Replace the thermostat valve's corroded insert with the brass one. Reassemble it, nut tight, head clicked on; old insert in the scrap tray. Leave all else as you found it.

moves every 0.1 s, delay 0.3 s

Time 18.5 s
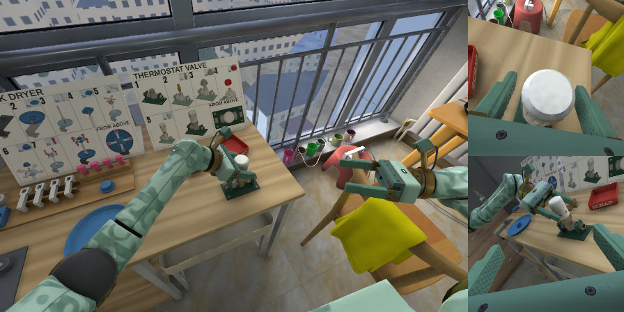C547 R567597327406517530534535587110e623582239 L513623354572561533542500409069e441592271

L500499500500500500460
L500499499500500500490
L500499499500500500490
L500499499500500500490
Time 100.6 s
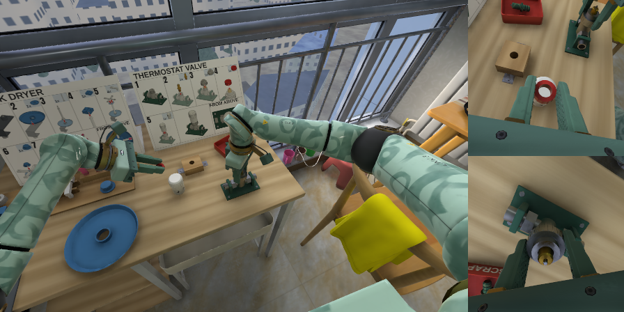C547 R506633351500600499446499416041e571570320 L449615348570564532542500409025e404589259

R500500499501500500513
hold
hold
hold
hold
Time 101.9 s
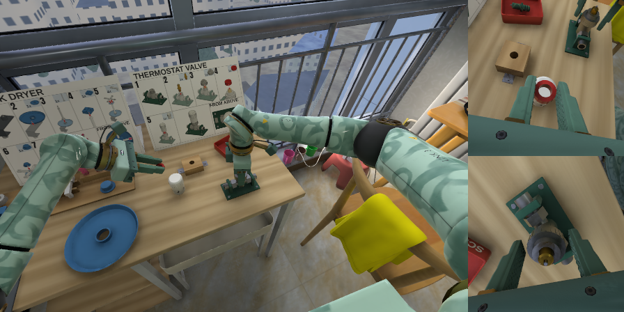C547 R506633351500600500522500403054e571565322 L449615348570564532542500409025e404589259

R500499500500445499500
R500499500500445500500
R500500499500445500500
R500499499500444500500
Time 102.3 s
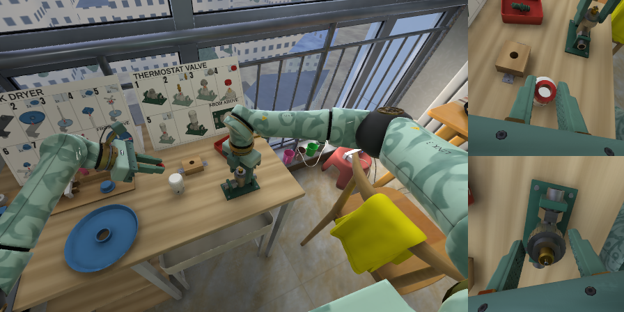C547 R506633351500600500585500448054e571560324 L449615348570564532542500409025e404589259

R500499500500445499500
R500499500500445499500
R500499500500445500500
R500499499499445500500
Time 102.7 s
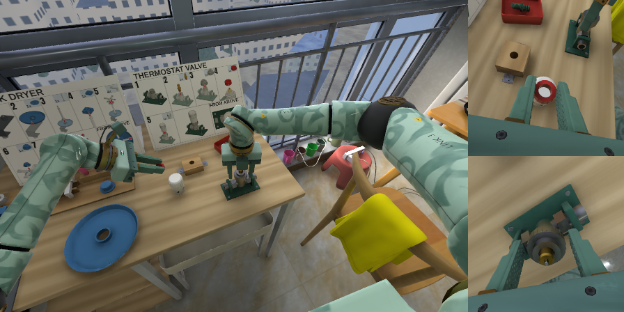C547 R506633351500600500597500525054e570556325 L449615348570564532542500409025e404589259

R501499500499444499500
R501500500500444499500
R500500500500445500500
R500499499500445500500
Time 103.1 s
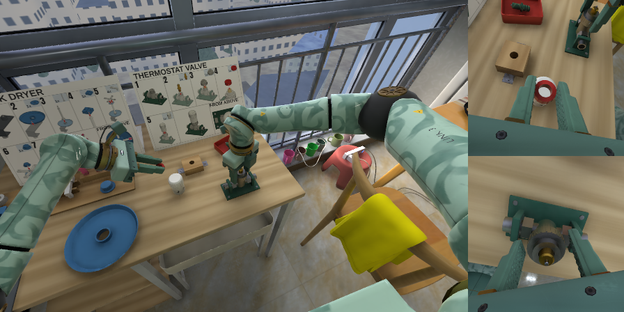C547 R506633351500600500550500587054e569551326 L449615348570564532542500409025e404589259

R500499499500444499500
R500499500500445499500
R500499500499445499500
R500499500499445500500
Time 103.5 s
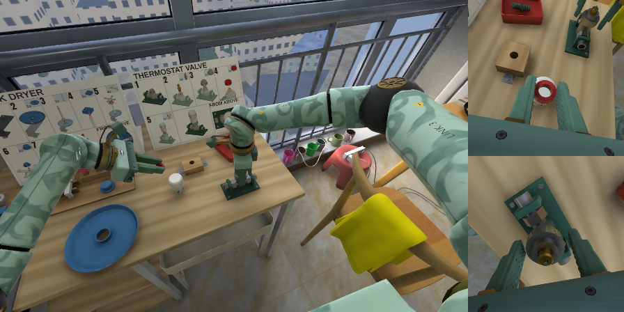C547 R507633351500600501473499596054e568548327 L449615348570564532542500409025e404589259

R500499499500444500500
R500500499500444499500
R500499500500445499500
R500499500499445499500
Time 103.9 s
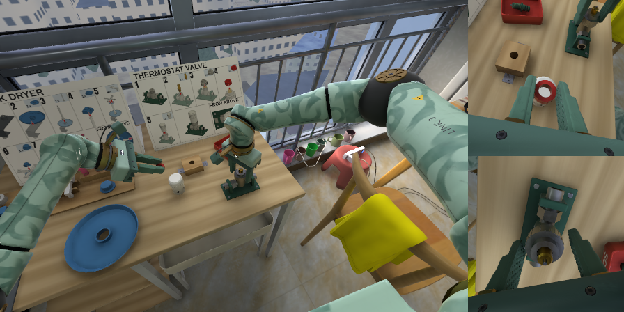C547 R506633351500600500412500548054e567545327 L449615348570564532542500409025e404589259

R501499499499452499500
R500499500500462500460
R500500499500477500460
R500500499500490500460
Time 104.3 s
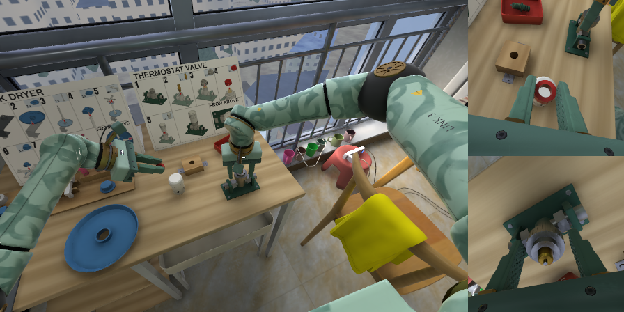C547 R506633351500600500404500474054e565542328 L449615348570564532542500409025e404589259

R500500500500505500500
R500499500500521500500
R501500500500536500460
R500499499501546500490
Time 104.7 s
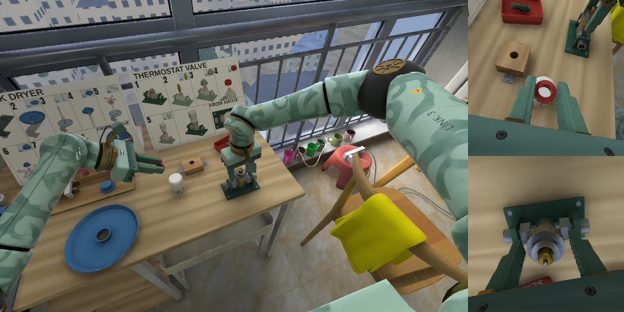C547 R506633351500600500410500457049e565542328 L449615348570564532542500409025e404589259

R500500499501552501490
R500500499500554501490
R500500499500554501500
R499499499500554501500
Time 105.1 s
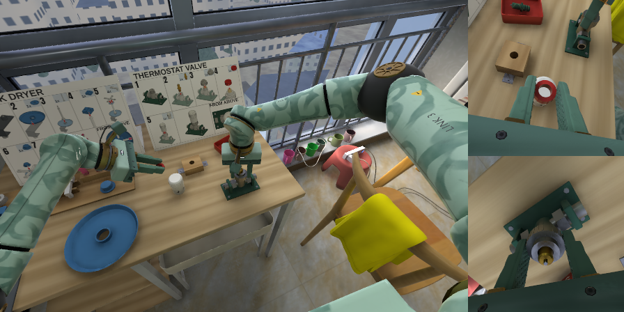C547 R507633351500600500401500516041e566544327 L449615348570564532542500409025e404589259

R499499499501554501500
R499499500501554501500
R499500500501554501500
R499500500501554502500
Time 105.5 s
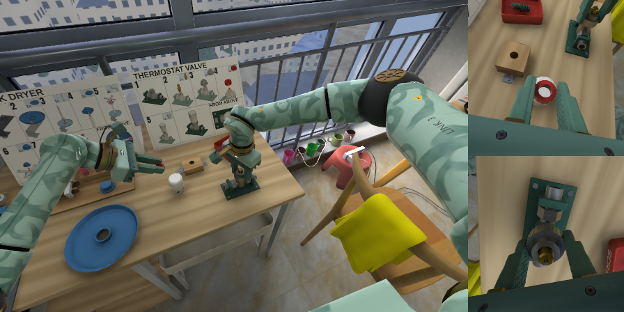C547 R507633351501600500442501581041e567546327 L449615348570564532542500409025e404589259

R499499500502555502500
R499499500502555501500
R499499500501554501500
R499499501501554501500
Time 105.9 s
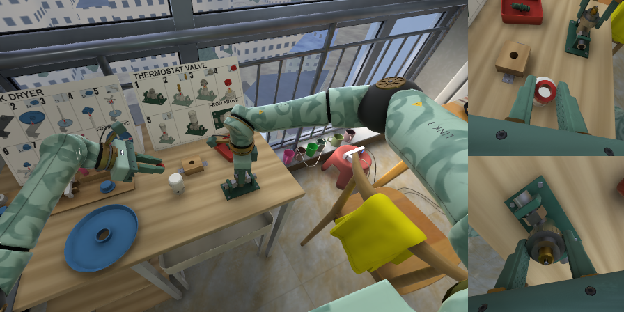C547 R507633351500600499516501599041e569550326 L449615348570564532542500409025e404589259

R499499501501550500500
R499499501501544500500
R500499501501532500500
R500500499501515500500
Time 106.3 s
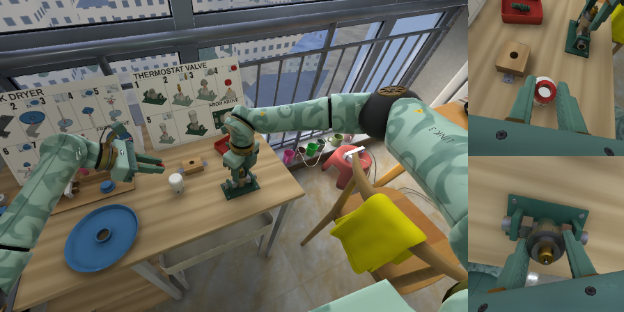C547 R507633351500600499579500562042e570553326 L449615348570564532542500409025e404589259

hold
hold
R500500499500501500521
hold
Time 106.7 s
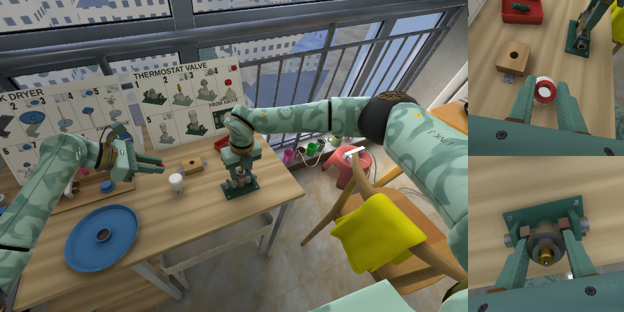C547 R506633351500600500593500538041e570554325 L449615348570564532542500409025e404589259

hold
R500499500
R500496500 L502499500
R500487500 L511497500
